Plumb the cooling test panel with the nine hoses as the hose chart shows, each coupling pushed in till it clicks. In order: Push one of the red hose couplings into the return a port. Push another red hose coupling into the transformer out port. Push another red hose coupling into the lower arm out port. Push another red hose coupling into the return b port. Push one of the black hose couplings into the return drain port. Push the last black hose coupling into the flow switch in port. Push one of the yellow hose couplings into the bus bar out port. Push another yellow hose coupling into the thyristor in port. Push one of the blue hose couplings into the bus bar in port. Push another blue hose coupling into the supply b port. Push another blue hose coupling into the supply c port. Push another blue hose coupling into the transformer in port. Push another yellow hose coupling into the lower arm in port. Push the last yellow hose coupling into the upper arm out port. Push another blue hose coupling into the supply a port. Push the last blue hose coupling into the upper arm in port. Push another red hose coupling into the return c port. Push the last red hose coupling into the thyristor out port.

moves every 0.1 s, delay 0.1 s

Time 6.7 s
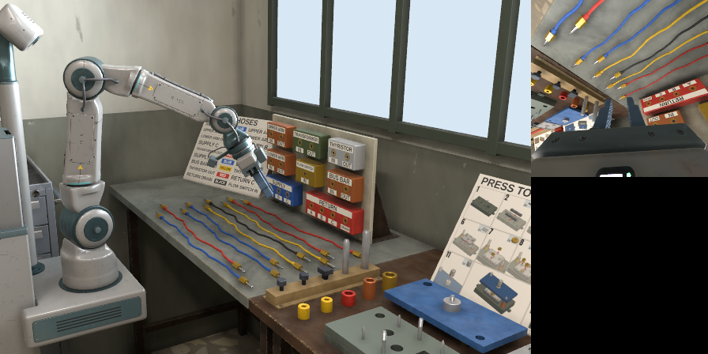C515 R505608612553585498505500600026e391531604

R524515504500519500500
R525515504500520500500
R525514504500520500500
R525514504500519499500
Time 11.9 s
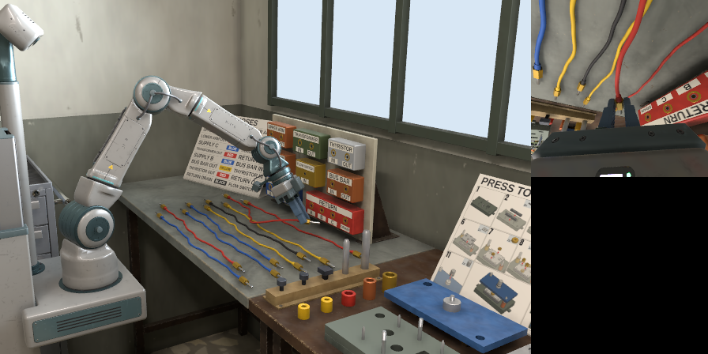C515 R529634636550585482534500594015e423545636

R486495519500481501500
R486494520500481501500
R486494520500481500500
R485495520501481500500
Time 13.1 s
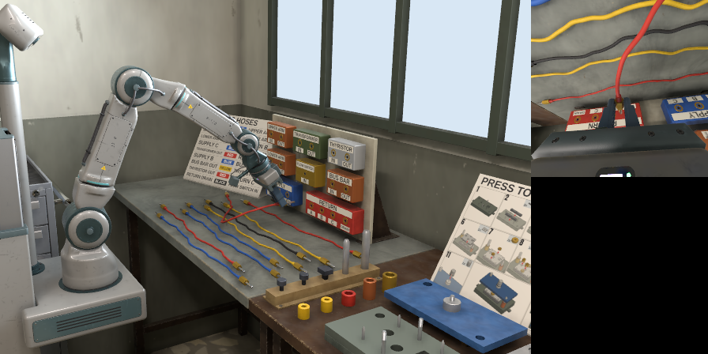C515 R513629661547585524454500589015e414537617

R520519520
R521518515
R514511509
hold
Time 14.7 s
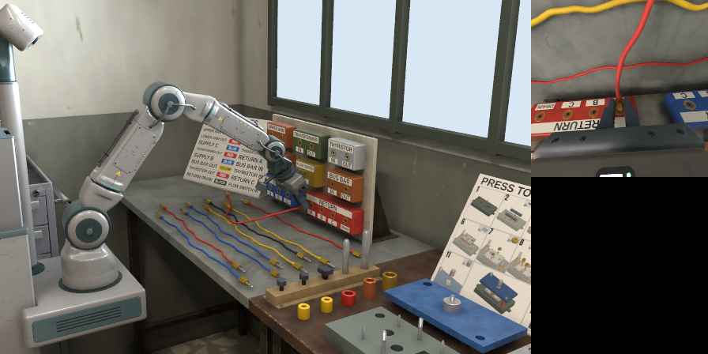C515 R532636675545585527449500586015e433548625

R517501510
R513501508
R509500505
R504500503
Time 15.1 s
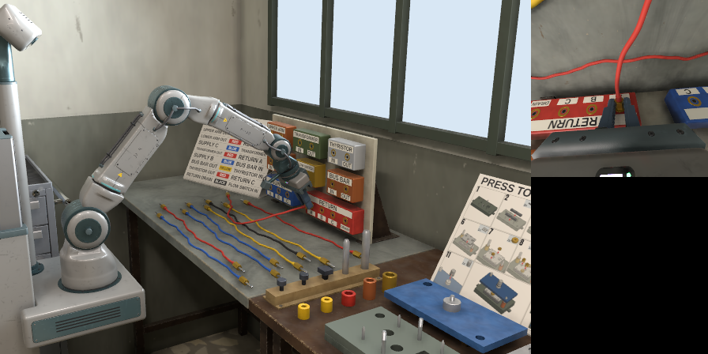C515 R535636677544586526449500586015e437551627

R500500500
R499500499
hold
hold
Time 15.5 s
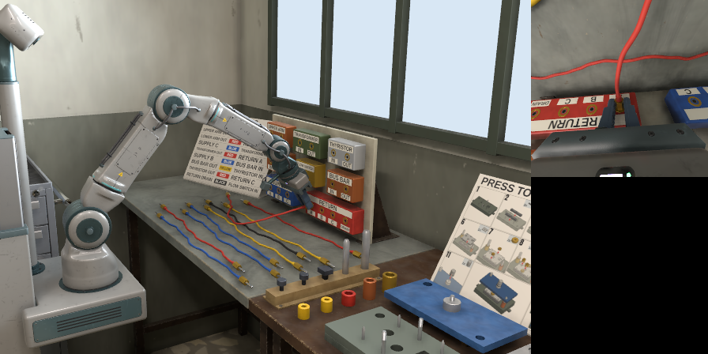C515 R535636677545585527449500586015e436550627

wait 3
R499499500
hold
hold
R499499499500500500514
R499499499500500500511
hold
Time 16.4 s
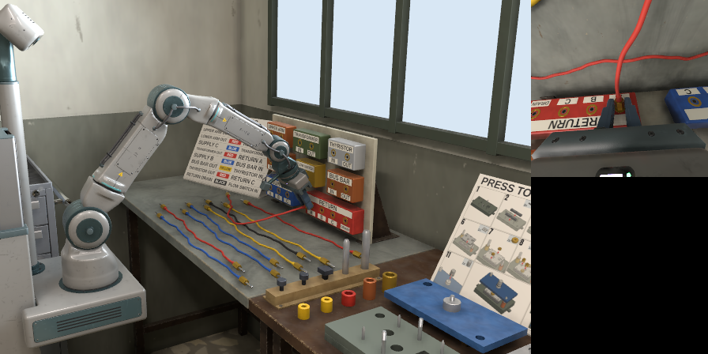C515 R534636677545585527449500586029e435550627

hold
R495495497
R486486492
R477479490500498500500
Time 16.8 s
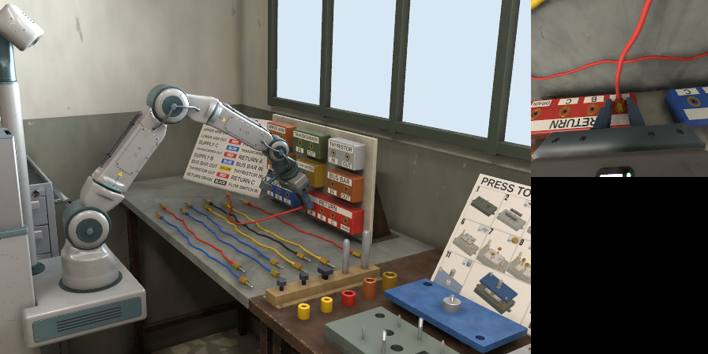C515 R534636676545585527449500586026e435549626

R471477493500497500500
R469482507500493500500
R467488526500488500500
R468496540500483500500
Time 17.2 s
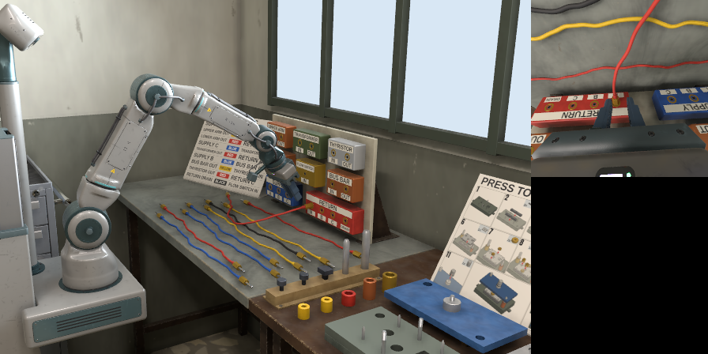C515 R523627674544585530444500583026e425542621

R469500546500482501500
R470501547500482501500
R470501548500481500500
R470501548500481500500
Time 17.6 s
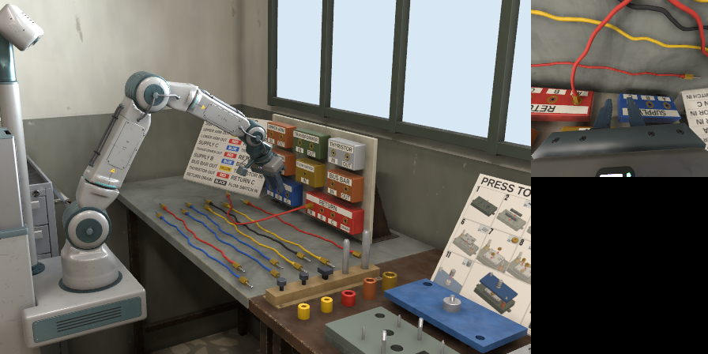C515 R510626692535585539426500567026e423541622

R469501548500481500500
R469501548500481500500
R469501548500482500500
R470500548501482500500
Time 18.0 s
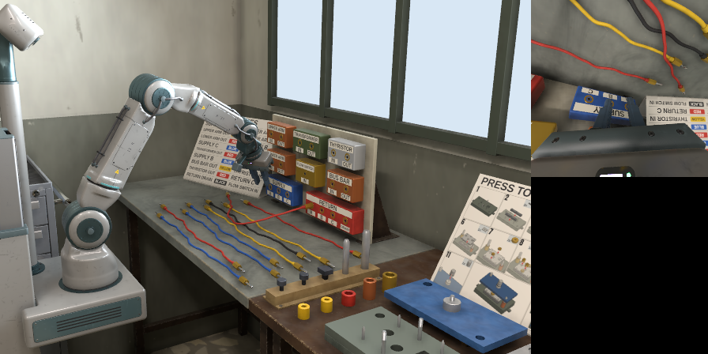C515 R497627712524585547411501545026e425544627

R469501547501481500500
R469501546500481501500
R470501547500482500500
R470502546500482500500
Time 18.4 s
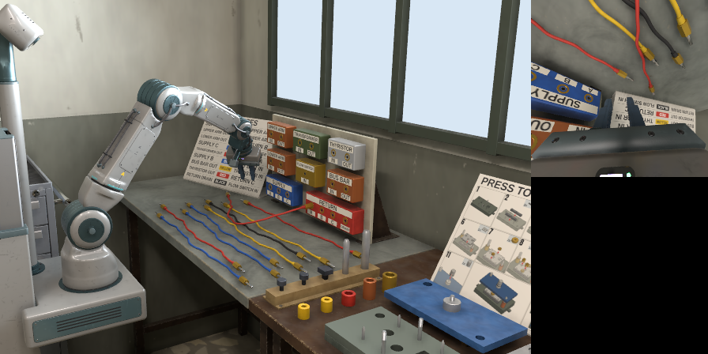C515 R484627732510585552402500520026e430549634

R471505543501483500500
R473509539501486500500
R476515535500489500500
R480522528500492500500
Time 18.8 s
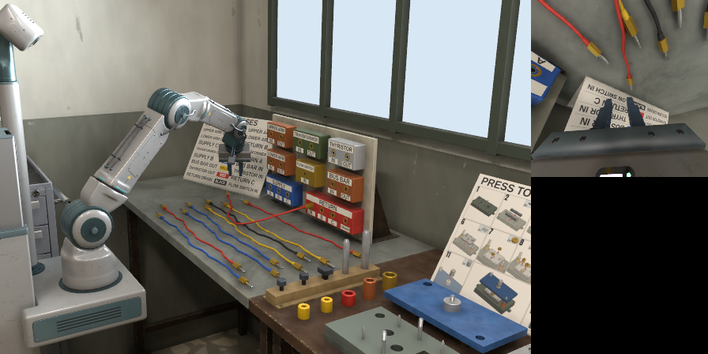C515 R472629750498585553400500496026e433556644

R486529520
R491525511
R495513505
hold
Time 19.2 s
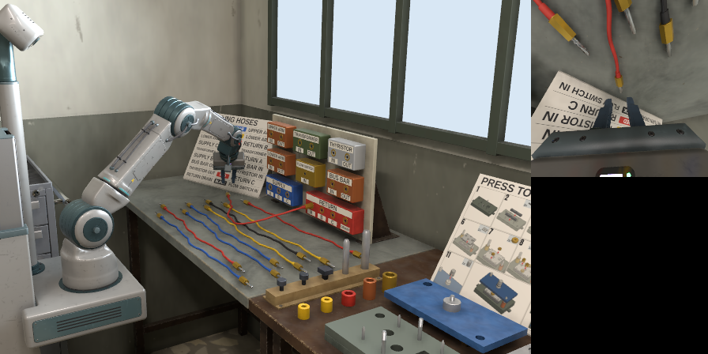C515 R466640759494585552401500489026e435563652

hold
hold
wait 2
R501500500
hold
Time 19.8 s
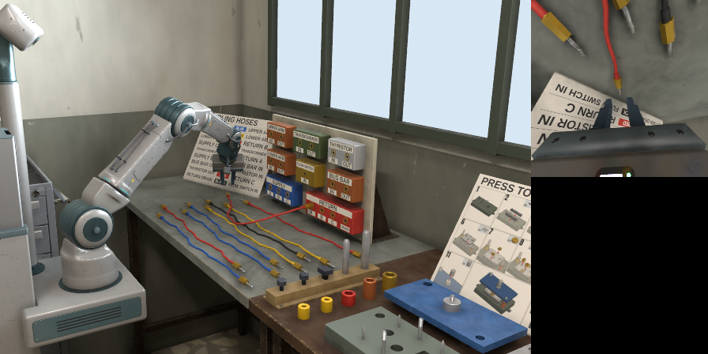C515 R465640759495585552401500489026e435563652

hold
hold
R500510496500498501500
R500519493500496501500
R501523493500496500500
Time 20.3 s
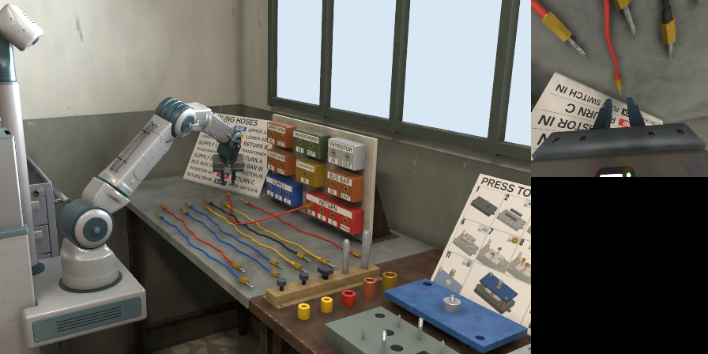C515 R465641759494585552401500488026e436563652

R500518496501497500500
R500516498
R501514499
R500508500
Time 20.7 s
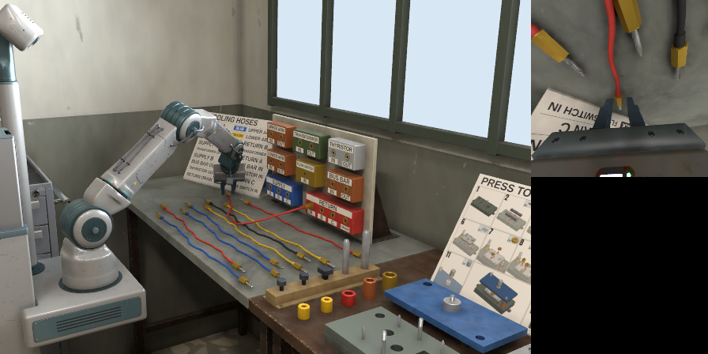C515 R466650757491585553401500484026e440566651

hold
R500502500500500500474
hold
hold
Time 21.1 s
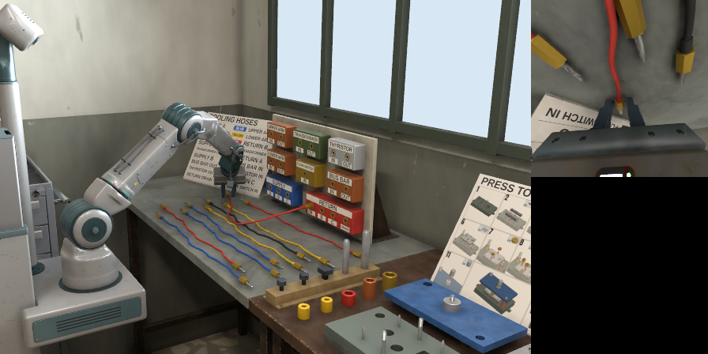C515 R466651757491584553401500484024e440567651

R499502500499500500500
hold
hold
R499485500
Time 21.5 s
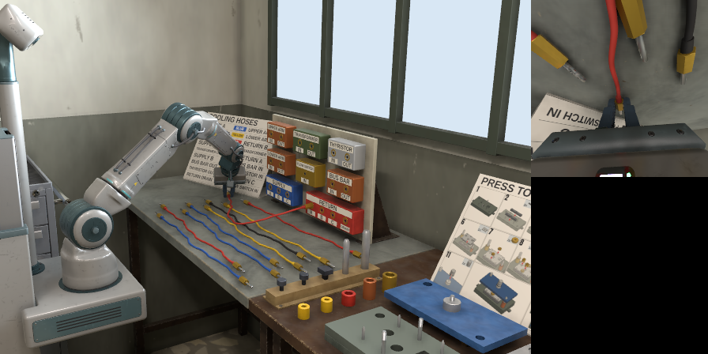C515 R466651757492585553401500484014e440567651

R500468497500501501500
R505457488500505500500
R511461476500509500500
R517465465500513500500
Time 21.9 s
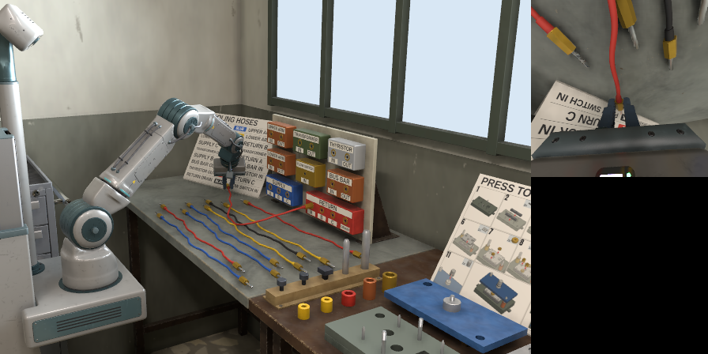C515 R466641755493585553401500487014e437562648

R518470461500514500500
R512482473500509500500
R505494490
R501501500499501500500
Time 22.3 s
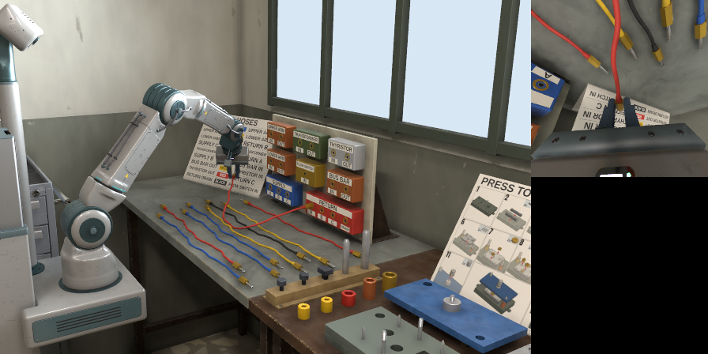C515 R473629741502584554400500503014e431551637

hold
hold
hold
R509488482500506500500
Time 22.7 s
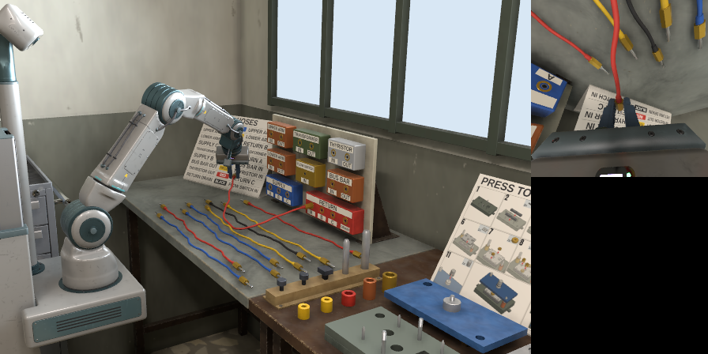C515 R473629741502585553400500504014e431551638

R517476464500513500500
R521468453500516500500
R521470454499516500500
R521471455499517500500
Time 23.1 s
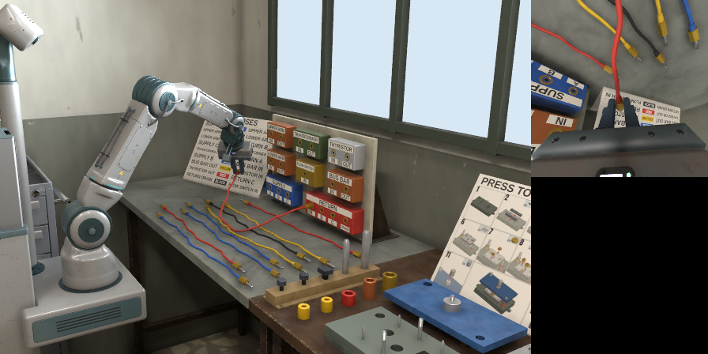C515 R478621729510584553402500519014e425545630

R520470454500517500500
R521471454500517500500
R521471455499516500500
R521471455499516500500
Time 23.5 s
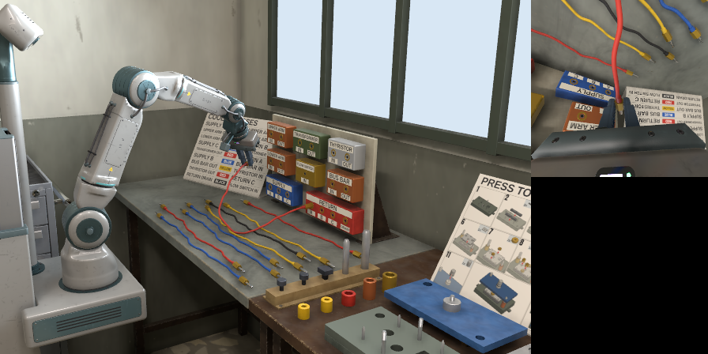C515 R487609710522585549409500542014e415538621

R520471455500517500500
R521471454500517500500
R521470454500516500500
R521470454499516500500
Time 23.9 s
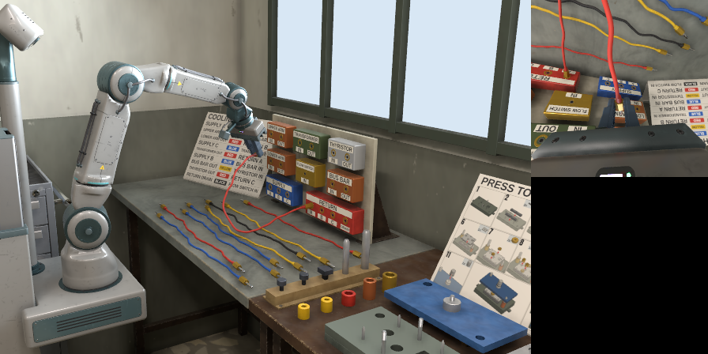C515 R495597692533585542422500562014e407534615

R521472454499517500500
R523475457500517500500
R526480462500515500500
R529493478500511500500
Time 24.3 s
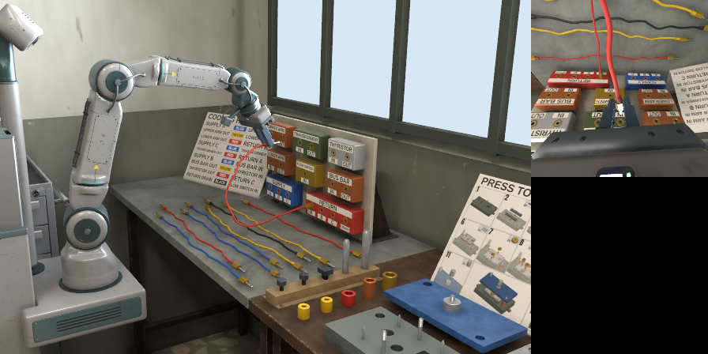C515 R504585673542585533438500579014e403533611

R531507495499507500500
R530517508
R525518512500501499500
R514511508
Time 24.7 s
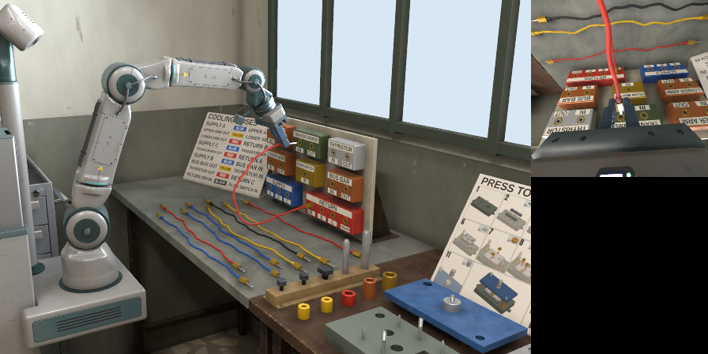C515 R517586669544585527448500585014e411535614

hold
hold
R499500500
hold
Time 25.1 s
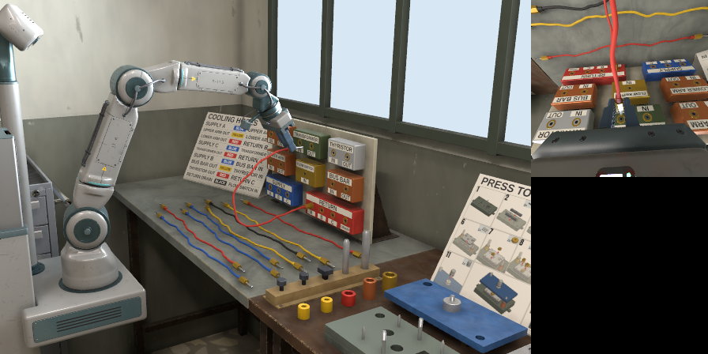C515 R520589671546585528448500585014e415537615

hold
hold
R500500501
hold
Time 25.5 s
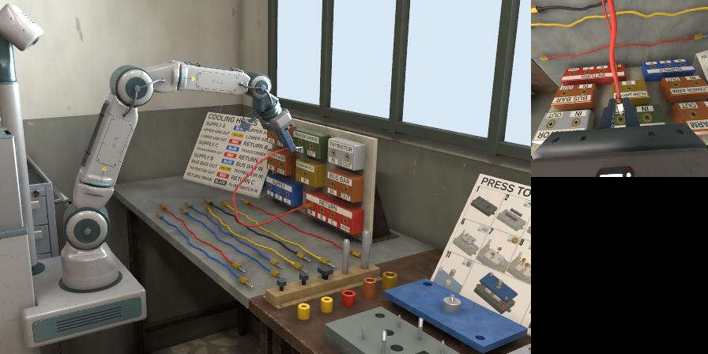C515 R520589671545585528448500585014e415537615

R500500500
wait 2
R507499502
R514499505
R517500507
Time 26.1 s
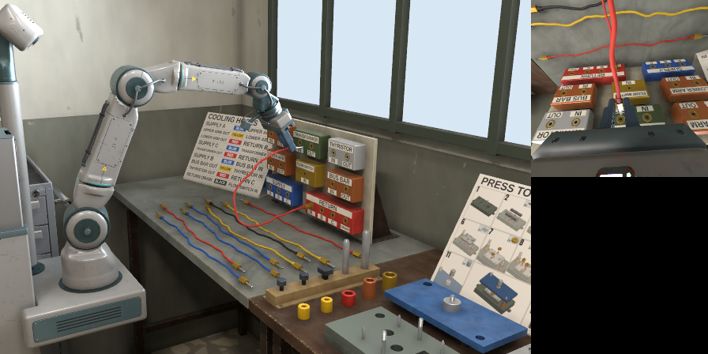C515 R521589671545585528448500585014e416537616

R514500508
R513499508
R513499508
R515500508
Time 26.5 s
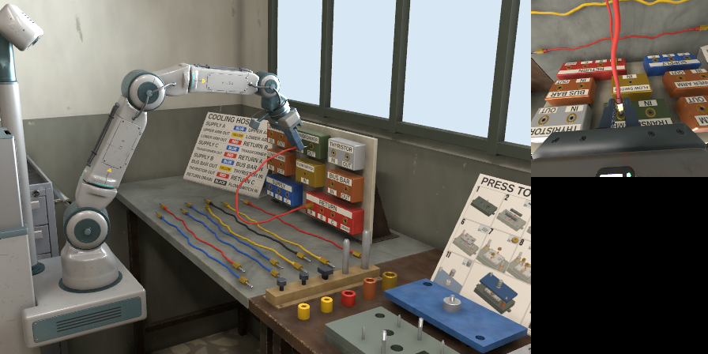C515 R527589674545585528448500585014e422540618

R516500509
R517500510
R516500509
R513500507
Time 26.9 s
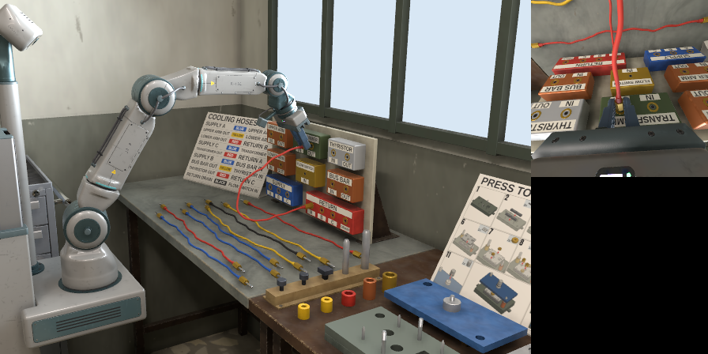C515 R532589677544585527448500585014e428544621

hold
R503500501
R499500498
R498500498
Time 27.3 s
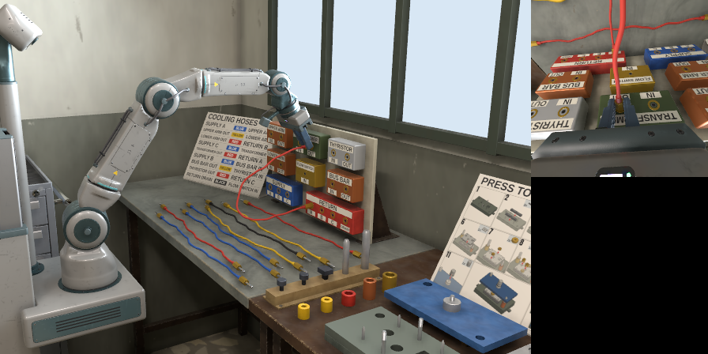C515 R533589678544586527448500585014e430545622

hold
R498499498
hold
R498499498500500501514
R498499498500500501512
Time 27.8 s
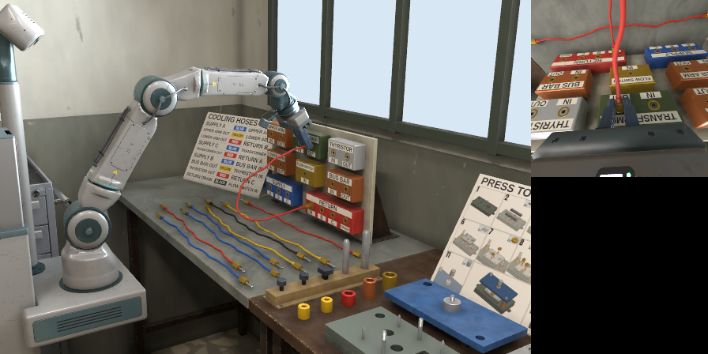C515 R533589678545585528448500585014e428544621

R498499499500500500500
hold
R498499499
R491490493
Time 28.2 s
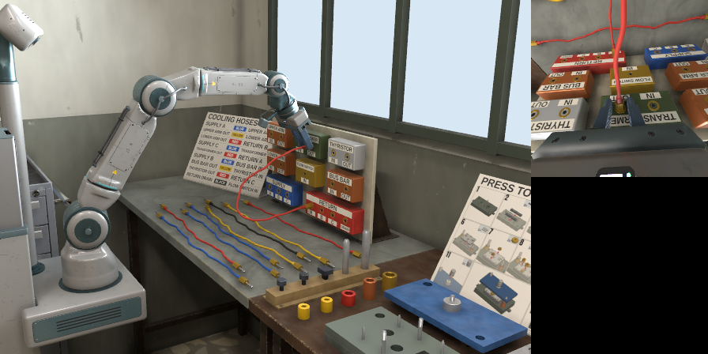C515 R532589678545585528448500585026e428544621

R481481490500499500500
R473478494500495500500
R473484503500490500500
R480496515500485500500
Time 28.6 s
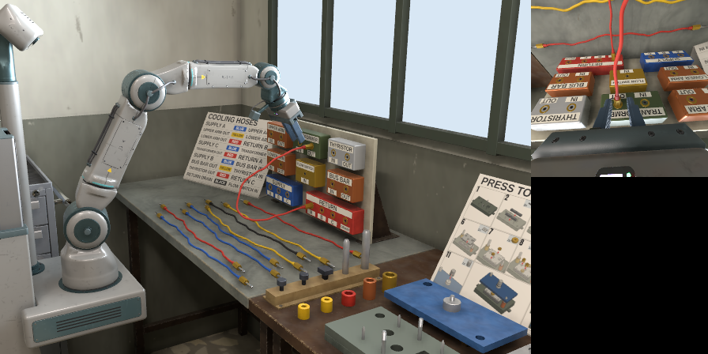C515 R524582675544585530444500583026e422540618

R487507525500482501500
R488517531500480501500
R485523532500480500500
R479527531500480500500
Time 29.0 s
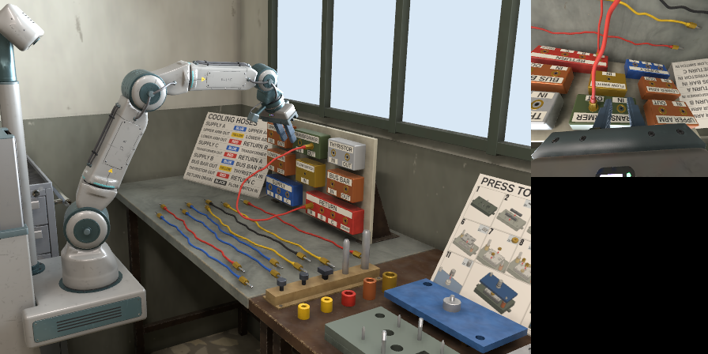C515 R518586686534585540424500566026e422540618

R476531530500480500500
R474534529500480500500
R471535529500480500500
R469537529500480500500
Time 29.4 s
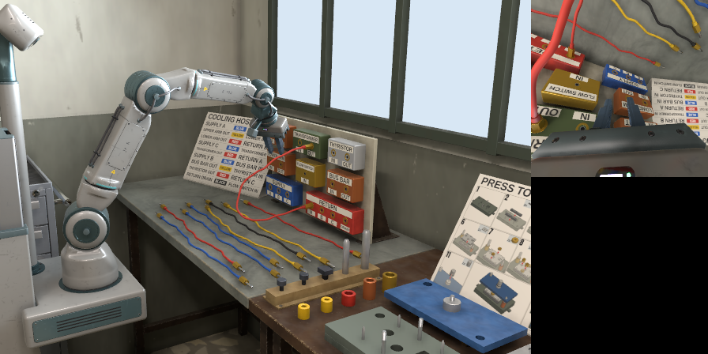C515 R508599698522585548409500542026e424541618

R468539528500480501500
R467540527500480501500
R467540527501480500500
R468538527501480500500
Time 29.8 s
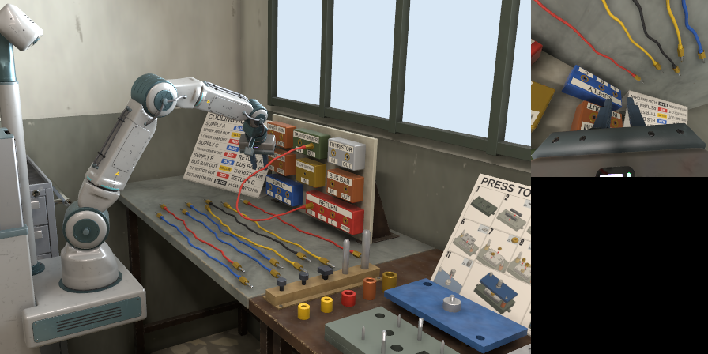C515 R495615710507585552401500514026e428543620

R470536526500480500500
R474532525500480500500
R477528524500480500500
R486519522500480500500
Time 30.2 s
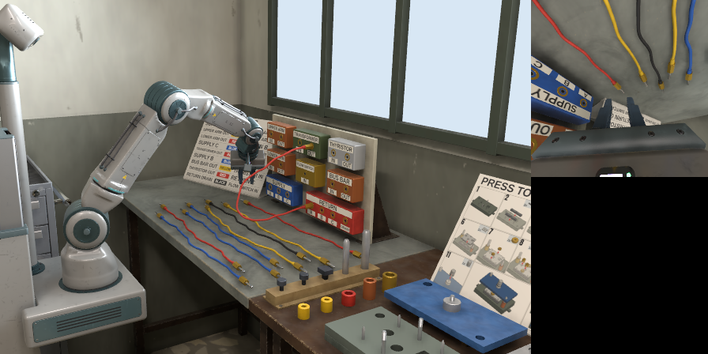C515 R483630720492585552401500485026e435549624

R495511521500480500500
R509501519500481500500
R518498517500483501500
R513510514500489501500
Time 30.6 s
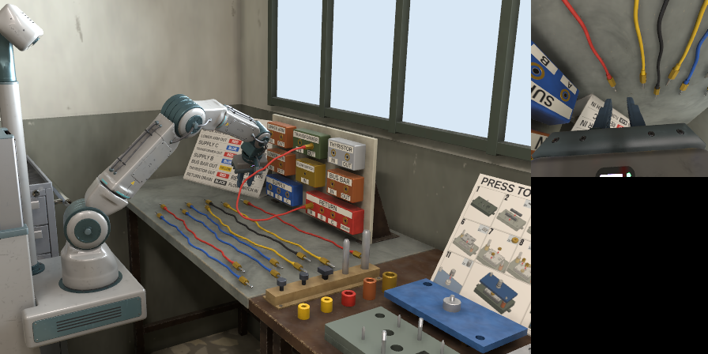C515 R483633729478585548409500458026e444559631

R502525511
R496521506
hold
hold
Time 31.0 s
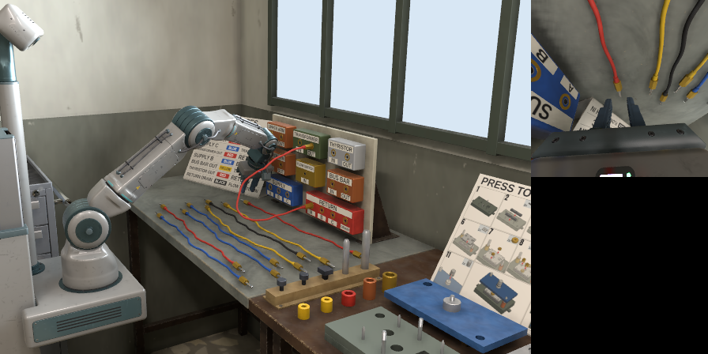C515 R484640733474585546412499452026e450567637

hold
R500511501501496499500
R500521501501492499500
R501524501500492500500
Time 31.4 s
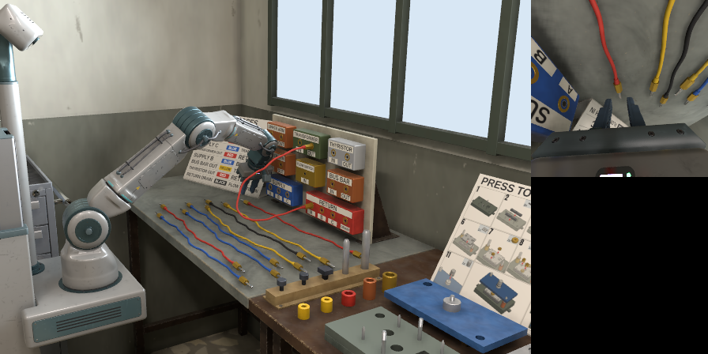C515 R484643733473585546414500449026e451568637

R500518501500495500500
R499515500
R500514500
hold
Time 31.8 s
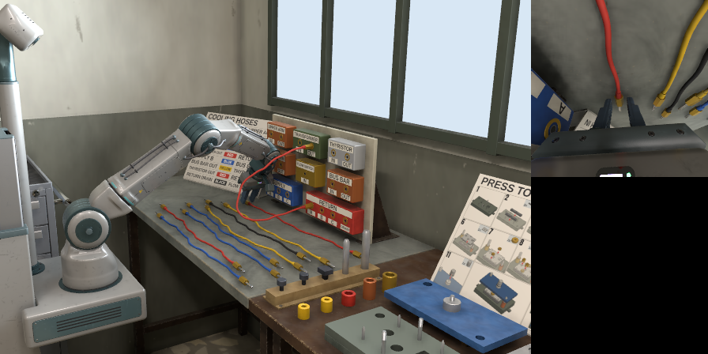C515 R484651733471585544417500444026e454573638

R500503500
hold
R500502500500500500474
hold
hold
